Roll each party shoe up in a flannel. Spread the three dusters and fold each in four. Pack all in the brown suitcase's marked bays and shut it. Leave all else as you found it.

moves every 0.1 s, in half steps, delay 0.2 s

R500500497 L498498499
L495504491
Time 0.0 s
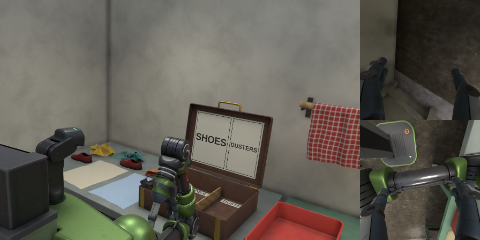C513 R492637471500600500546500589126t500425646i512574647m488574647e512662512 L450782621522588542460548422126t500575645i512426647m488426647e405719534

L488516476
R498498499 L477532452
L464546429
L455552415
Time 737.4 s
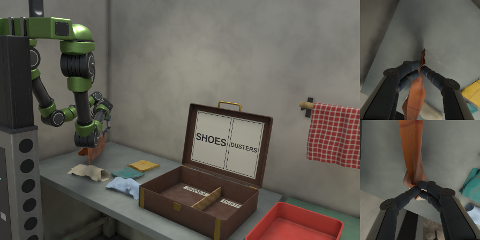C513 R372646705490600501599510493000t500492645i512504647m488504646e391616620 L375650764490600500599510493000t500509646i512493648m488493647e320612692

R505506496499474502500 L451506492500474503500
R504504498500482500500 L468502493500482503500
L484500495
hold
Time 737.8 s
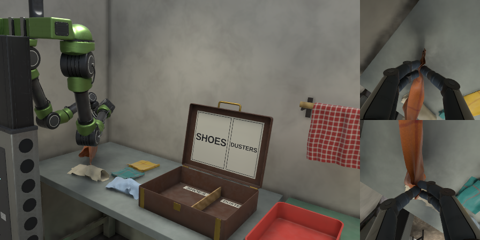C513 R373647704488599499599512512000t500492645i512504647m488504646e392615623 L365651763489599498599512512000t500509646i512493648m488493647e316614688

hold
R500498497
hold
hold
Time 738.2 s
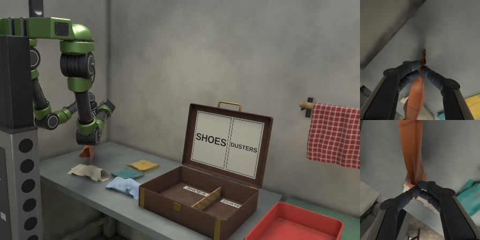C513 R373648704488599498598512516000t500492645i512504647m488504646e392615624 L363652763488599497598512516000t500509646i512493648m488493647e315615687

hold
hold
hold
hold
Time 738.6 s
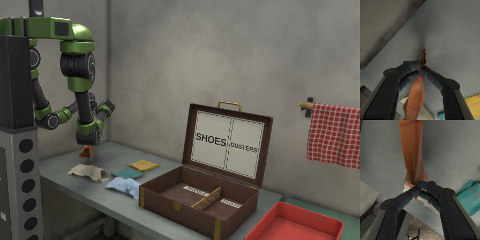C513 R373648704488599498598512515000t500492645i512504647m488504646e392615624 L363652763488599497598512516000t500509646i512493648m488493647e315615687

hold
hold
hold
hold
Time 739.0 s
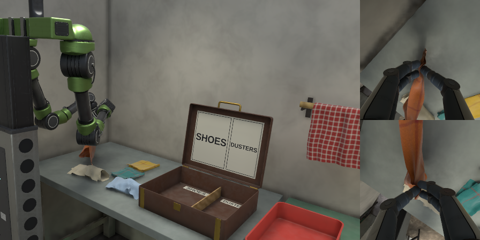C513 R373648704488599498598512515000t500492645i512504647m488504646e392615624 L363652763488599497598512516000t500509646i512493648m488493647e315615687

hold
hold
hold
hold
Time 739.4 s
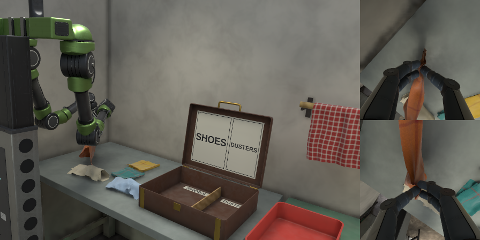C513 R373648704488599498598512515000t500492645i512504647m488504646e392615624 L363652763488599497598512516000t500509646i512493648m488493647e315615687

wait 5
L498498499
R501498496 L500498500
R501498493 L499498502
hold
L499498502
